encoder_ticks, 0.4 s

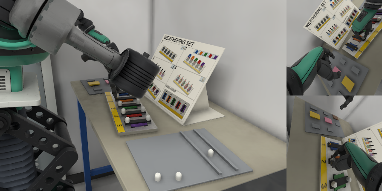R joints 61 9 -88 98 31 -62 43, 369 181 47, 0 0 -100, 62 78 1, 2, tips 16 36 124, 15 61 125, 6 45 63, -10 43 56, -22 41 51. L joints 89 109 -97 124 98 -42 -22, 371 386 155, 0 0 -100, -86 50 0, 35, tips 15 -12 124, 15 -81 126, 7 -43 74, -10 -40 66, -21 -39 60. Torso joints 261. Base. Camera 65 -768 413, 39 85 -35, 91 -41 0
2744,2152,1044,3168,2399,1343,2536,2,16,36,124,15,61,125,6,45,63,-10,43,56,-22,41,51,3060,3291,944,3458,3160,1571,1794,35,15,-12,124,15,-81,126,7,-43,74,-10,-40,66,-21,-39,60,261,0,0,2048

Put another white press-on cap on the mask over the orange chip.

2739,2154,1041,3167,2393,1346,2538,0,17,46,121,17,51,122,6,45,63,-11,43,56,-22,41,51,3060,3292,945,3459,3160,1570,1795,35,15,-12,124,15,-81,126,7,-43,74,-10,-40,65,-21,-39,60,261,0,0,2048
